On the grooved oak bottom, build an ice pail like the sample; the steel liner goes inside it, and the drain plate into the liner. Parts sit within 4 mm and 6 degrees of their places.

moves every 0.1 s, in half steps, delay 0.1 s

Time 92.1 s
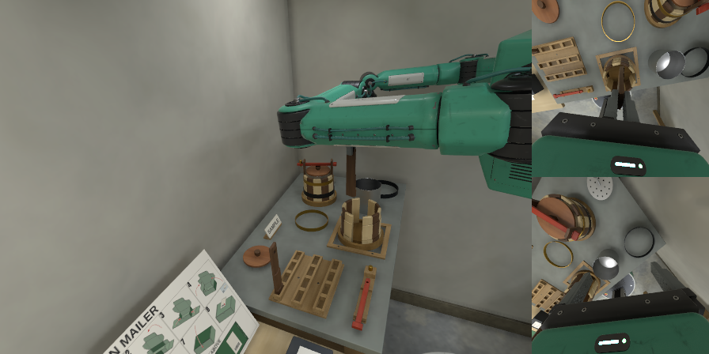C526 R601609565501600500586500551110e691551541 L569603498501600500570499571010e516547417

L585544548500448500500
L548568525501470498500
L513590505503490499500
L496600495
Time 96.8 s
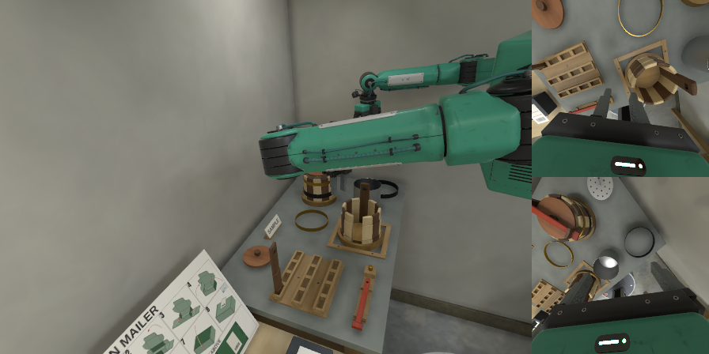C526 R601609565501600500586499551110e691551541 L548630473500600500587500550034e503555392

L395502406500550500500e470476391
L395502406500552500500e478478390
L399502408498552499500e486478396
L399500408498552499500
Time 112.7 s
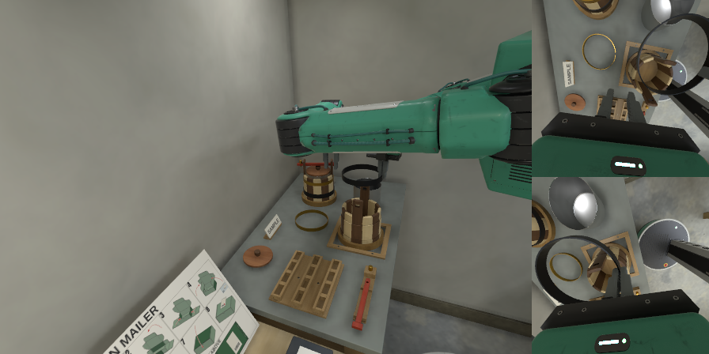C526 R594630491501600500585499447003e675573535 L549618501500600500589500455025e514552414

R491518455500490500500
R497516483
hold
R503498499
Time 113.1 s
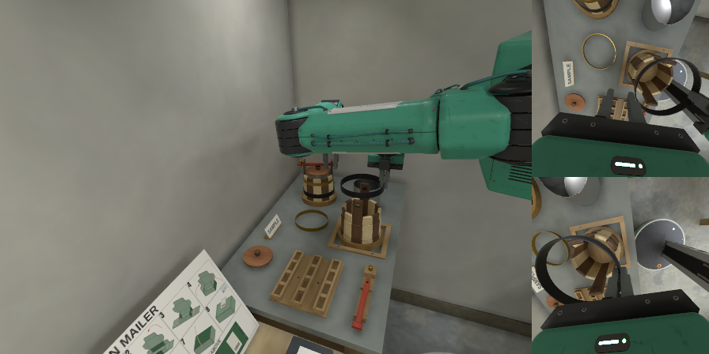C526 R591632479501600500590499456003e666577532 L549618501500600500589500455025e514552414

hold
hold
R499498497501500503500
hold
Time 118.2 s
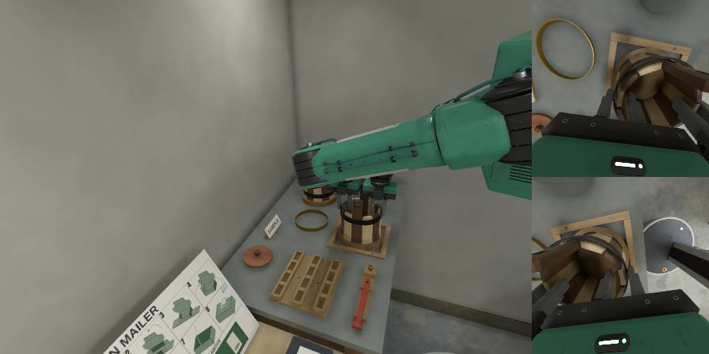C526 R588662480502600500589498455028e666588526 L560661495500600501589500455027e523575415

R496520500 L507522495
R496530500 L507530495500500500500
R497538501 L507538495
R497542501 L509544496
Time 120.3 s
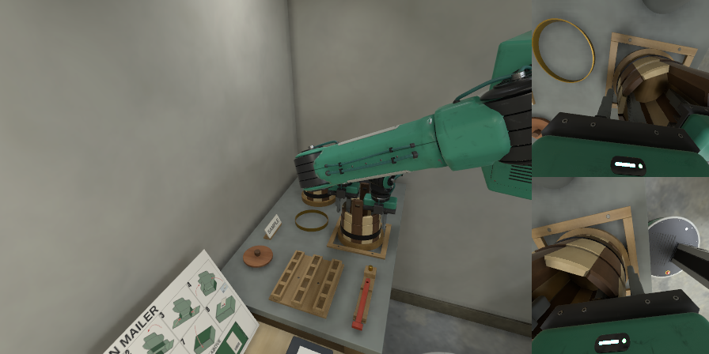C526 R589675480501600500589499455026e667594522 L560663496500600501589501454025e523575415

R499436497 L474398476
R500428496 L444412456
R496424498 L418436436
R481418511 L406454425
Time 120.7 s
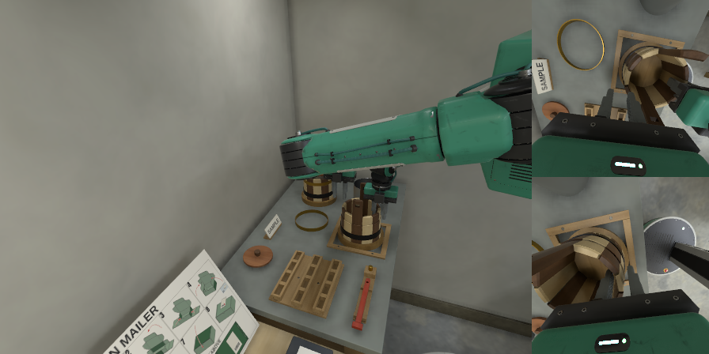C526 R589663480500600500589500455026e667589526 L553644491500600502589501454025e514564408

R459414528 L400460422498500499500
R428448553 L401462425
R402488573500498500503 L405462427
R393508578 L406464429
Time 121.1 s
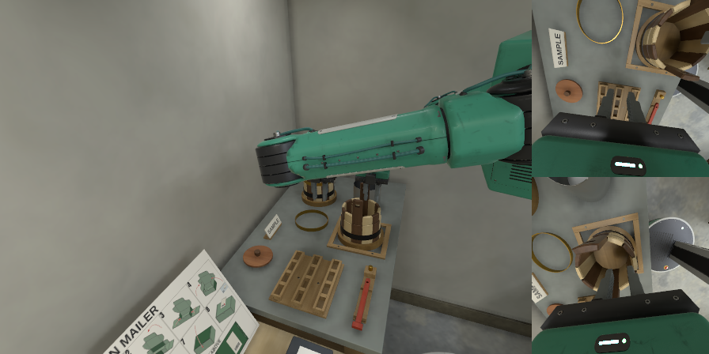C526 R580647487501600500589499455026e661581529 L531634474500600501589501454025e502557388

R393516578 L411466432498500499500
R405546573 L432472445
R422578561 L456480462
R443606545 L480490481
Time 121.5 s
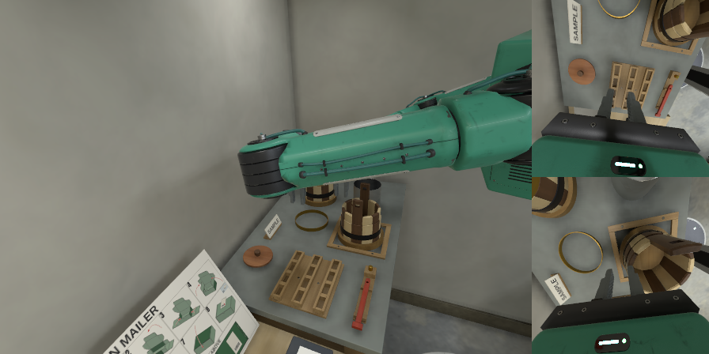C526 R556653504501600500589499455029e645580523 L512628460501600501589500454025e497552370

R463618533500498500500 Le499492502
R484600519
R497570505
R503538499
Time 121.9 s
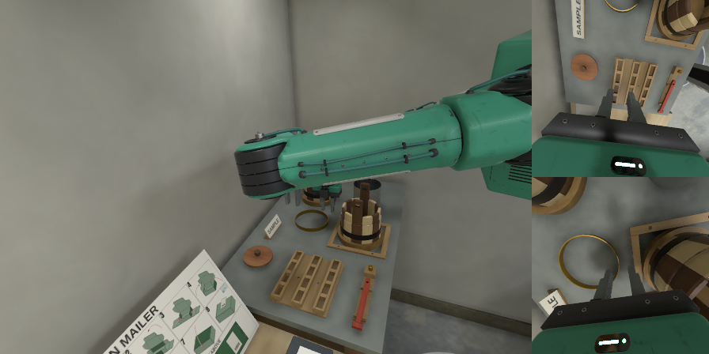C526 R546675511502600499590498456029e633587511 L509627458500600501589500454025e496550367

R503512499
R504502497501500503500
hold
hold
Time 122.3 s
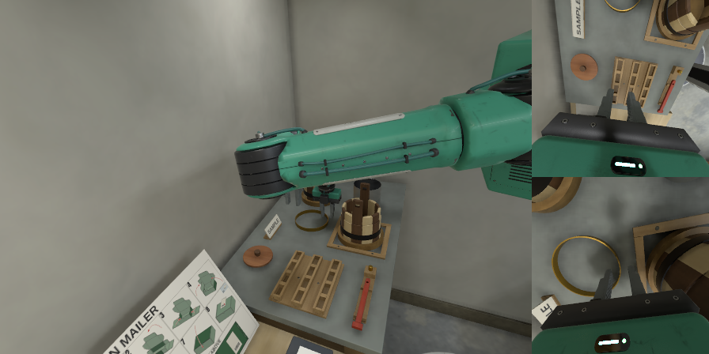C526 R546680511501600499590499456029e632590509 L509627458500600501589500454025e496550367

hold
hold
L503496499
R504496500 L504496500
R506496501 L505496503
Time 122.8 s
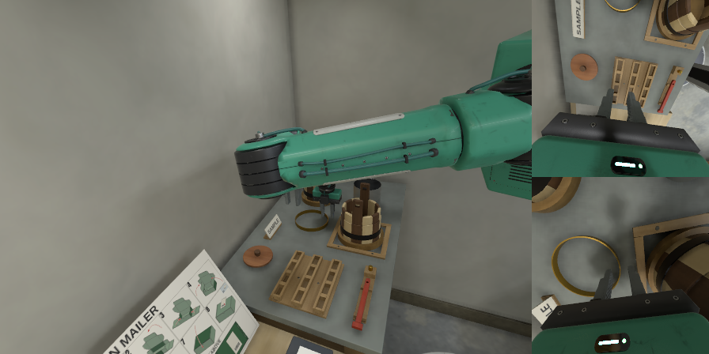C526 R546680511500600500590499456029e632590509 L509626458500600501589500454025e496550367

L505496503
hold
hold
R503516499
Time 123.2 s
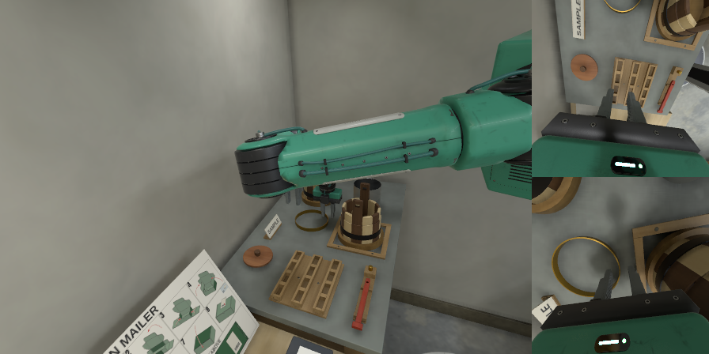C526 R546680511500600499590499456029e633590509 L509626459500600500589500454025e496550368

R502534501
R501538498
R502532501500500500471
R503518499
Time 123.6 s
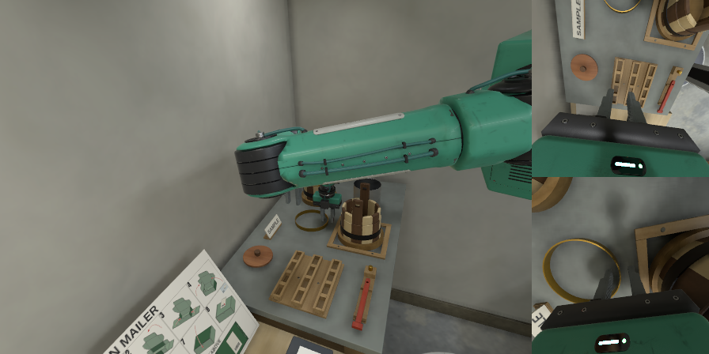C526 R546687511501600499590499456029e630592505 L509626458500600501589500454025e496550368

hold
R503498499502500501500
R504492500
R503472499
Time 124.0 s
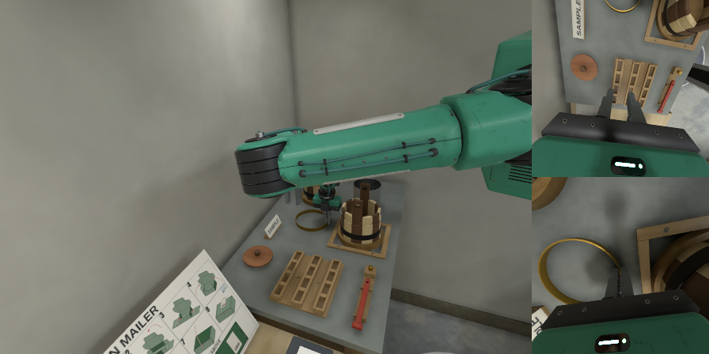C526 R546689511500600500590499456003e629593503 L509626458500600501589500454025e496550368

R503446499
R510412494
R520388488
R533384479
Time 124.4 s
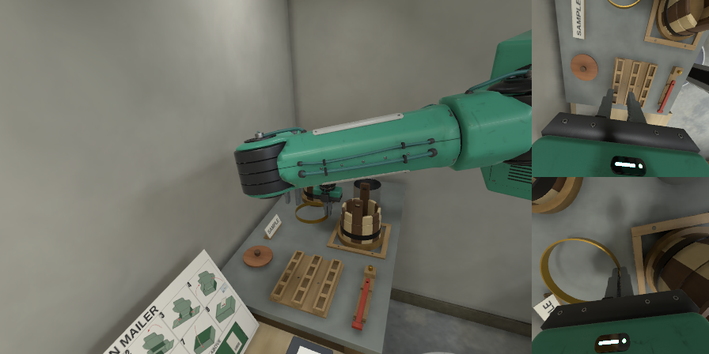C526 R547672510501600500590500456003e636586514 L509626458500600501589500454025e496550368

R545384469
R553390462e549470545
R560398457 L505498503
R568406450 L525492522
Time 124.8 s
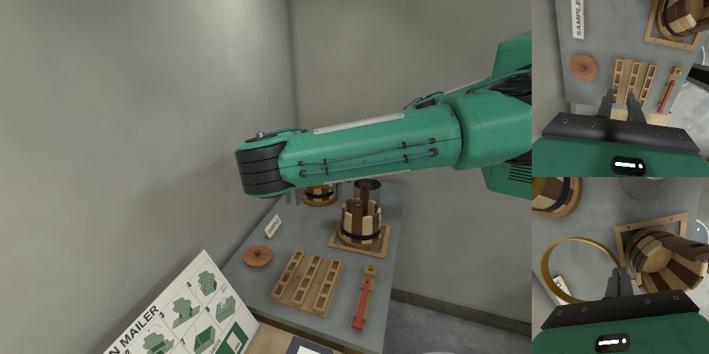C526 R557651503500600500590500456003e645580523 L509626459500600500589500454025e496550368

R575412446 L547486544
R584430442 L573478573
R593448437 L591474594500498500500
R597466433 L599472600
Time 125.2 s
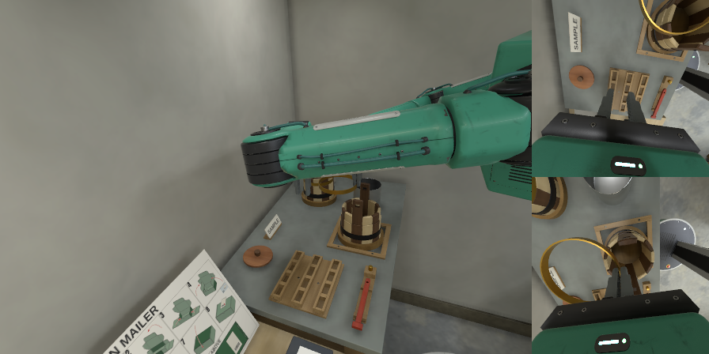C526 R574634491501600500590500456003e656575530 L521623471501600500589500454025e498550378

R592482435 L599472597
R566502450 L599472597e552490614
R532518473 L589476590502498501500
R513516488 L563494566
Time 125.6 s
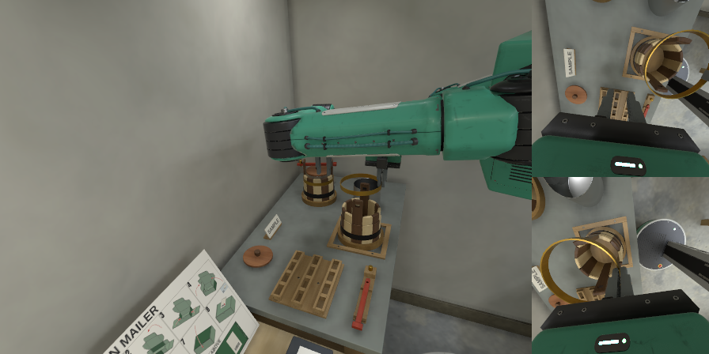C526 R590632480501600500590499456003e666575533 L543617493501600500589499455025e507549403

R504506493 L536514534
L513514509
L503504499
hold
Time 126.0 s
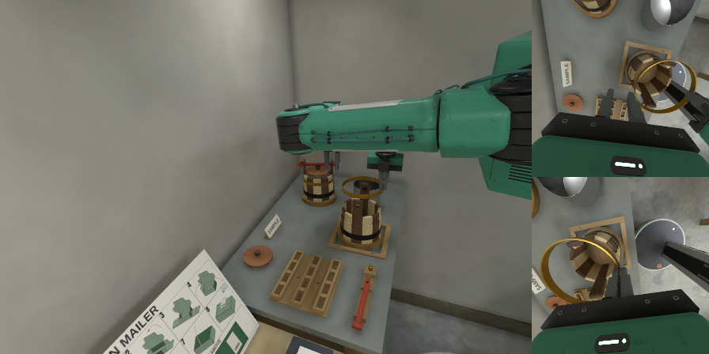C526 R591634479501600499590499456003e666577532 L550619501500600500590500456025e515550414

hold
hold
hold
R501498498
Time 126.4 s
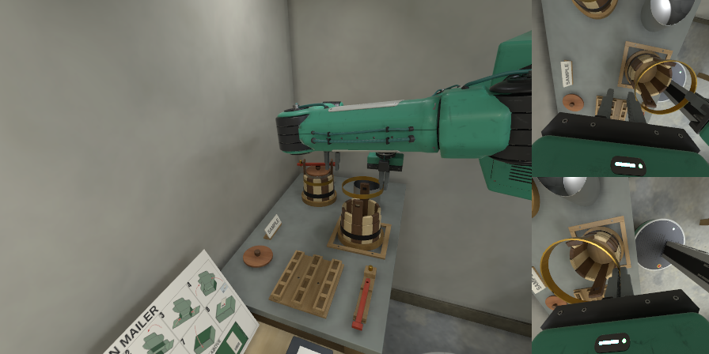C526 R591634479501600499590499456003e666577532 L550619500501600501590500455025e515550414

hold
R499498497 L498500495
hold
R500498496
hold
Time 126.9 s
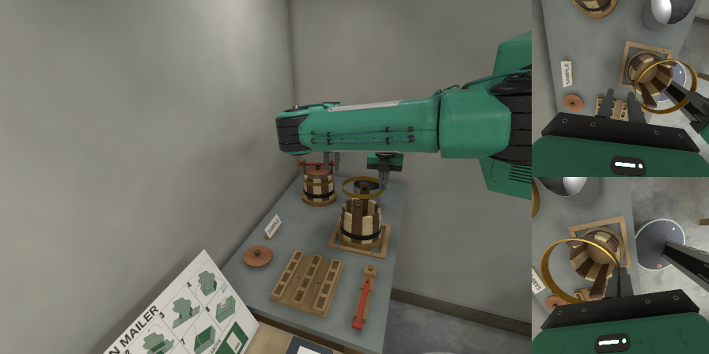C526 R591634479501600499590499456003e666577532 L550619500501600501590500455025e514551414

hold
R501498498
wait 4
R499504497502500505500 L511510492
R499512497503500508500 L525524486500502500500
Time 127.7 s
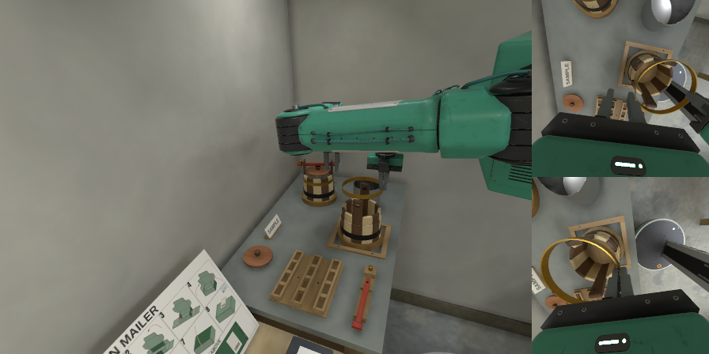C526 R591634479501600499590499456003e666577532 L550619500501600501590500455025e514551414

R499514497504500506500 L537536481
R499514497 L540544478
R500520496 L532556481
R501530498 L522568487
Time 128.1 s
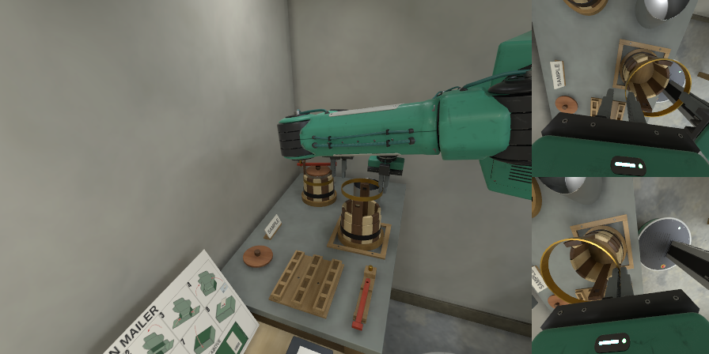C526 R590637479498600501590503456003e667579532 L557627497500600500589500455025e515555414

R501540498 L513580491
R501546498 L507582495
R501542498 L503568495
R501532498500500500500 L505550496
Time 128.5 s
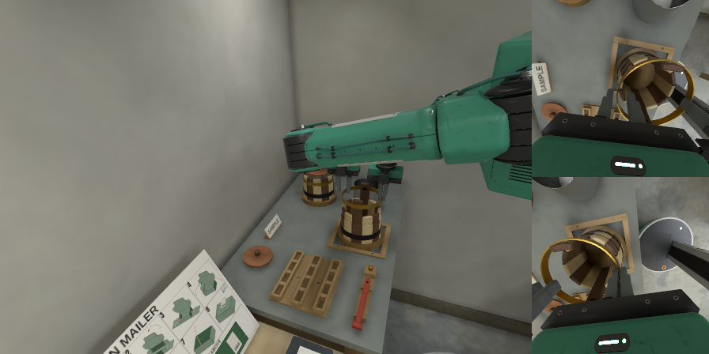C526 R590646479498600501590503456003e668582530 L560644495501600500589499455025e518564415

R493516501499500497500 L510528494
R487506503499502497500 L512510490
R487498504499502497500 L512500490
R486496506501502498523 L516498490
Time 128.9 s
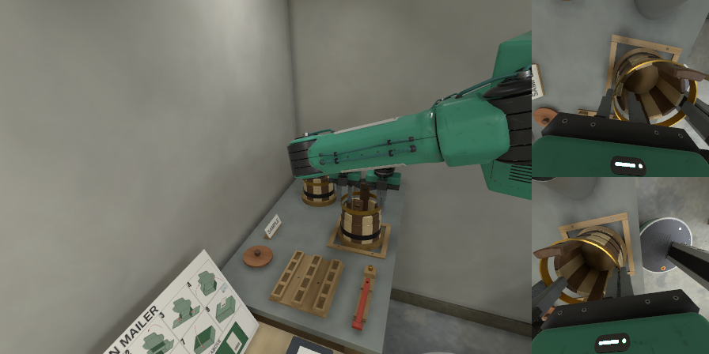C526 R590652479500600500590500456003e667584529 L561652495500600501589500455028e520568415

R487496507
L518498491497502496497
hold
hold
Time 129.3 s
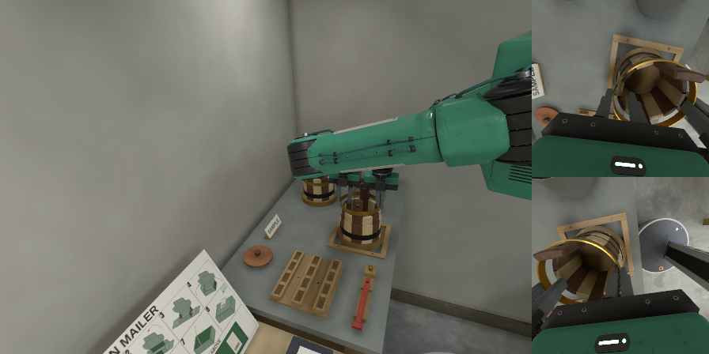C526 R589652479503600499590497456003e666584528 L560652495499600501589502455029e520568415

L509498496499500497500
hold
R493498501 L505498496
R492500503 L502500496
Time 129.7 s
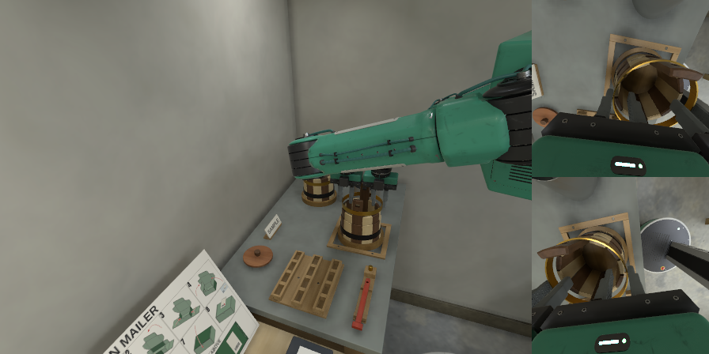C526 R588652480502600500589498455027e666584528 L562652494500600501589500455027e520568415

R494500504 L502500496
R495498502
L506498496
hold
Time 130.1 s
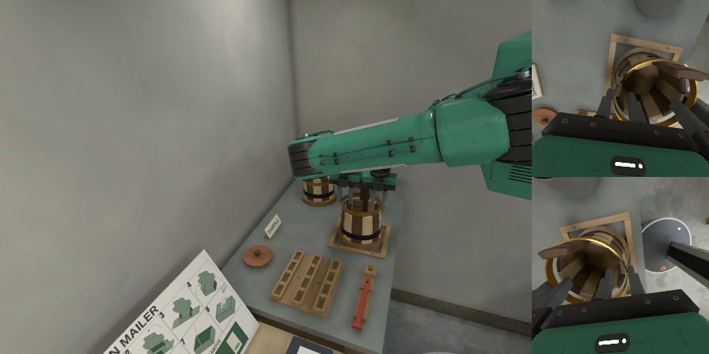C526 R588652480502600500589498455027e665585528 L561653495500600501589500455027e520569415

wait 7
R497500501501500503500 L507500495
R497504501 L509502496
R497506501 L509506496500500500500
R496508503 L509510496
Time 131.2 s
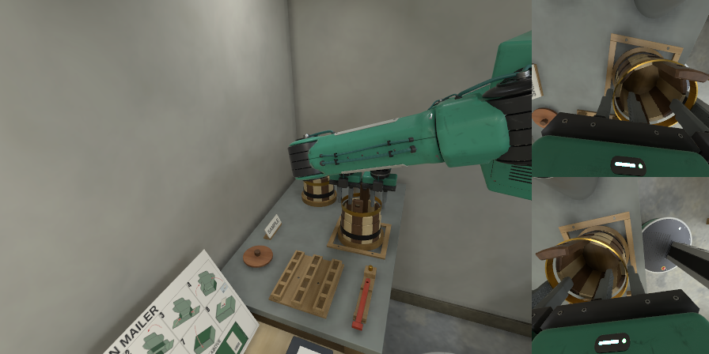C526 R588653480501600499589499455028e666585528 L561653495500600501589500455028e521569415

R496514503 L507516495
R496520500 L507520495
R496526500 L507526495
R495528502 L507530495
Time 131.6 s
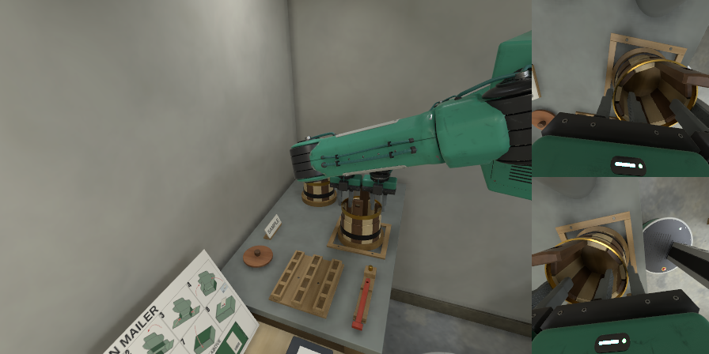C526 R588657480501600499589498455027e666586527 L561657495499600501589501455028e522571415

R496520503 L507524495
R497512501 L506512496
R502504496 L503504499
R505498494 L500500500
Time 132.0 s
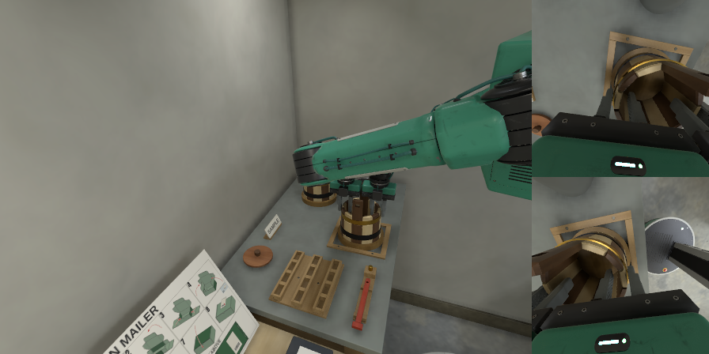C526 R588663481501600499589499455027e666589526 L561663495499600501589501455027e523574416

L498498499
R504498497
hold
hold
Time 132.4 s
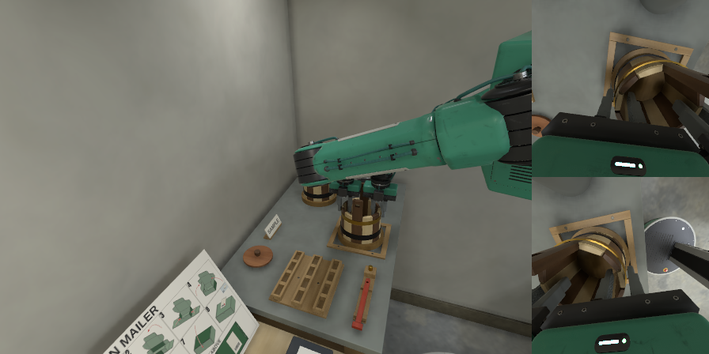C526 R588663480500600500589500455026e667589526 L561663495500600500589500455026e524574416

R501484498 L499484497
R501468498 L501468498
R499452497 L501450498
R500434496 L501432498
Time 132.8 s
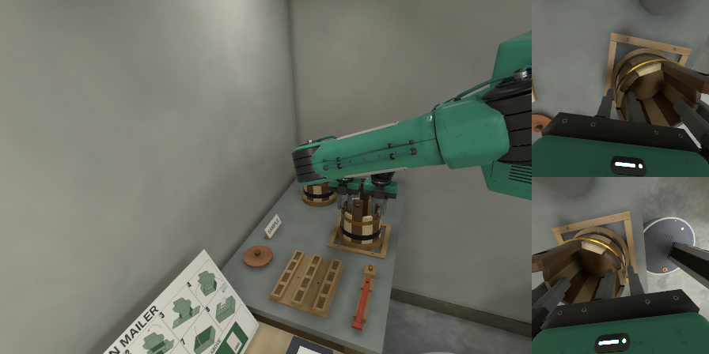C526 R589659480500600500589500455026e667587527 L561660495500600500589500455026e523573415

R502406496 L501404498
R502388496 L501386498
R499402497 L502400496
R502434496500500500500 L502432496
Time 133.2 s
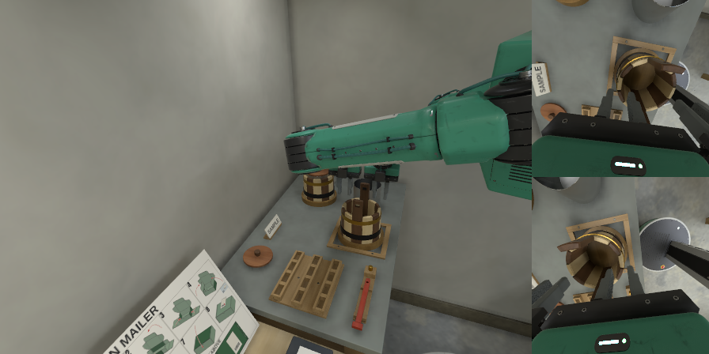C526 R589640480500600500589500455026e666580531 L561640495500600501589501455026e518562415

R501466498 L499466497
L501488498
R501498498 L501498498
hold
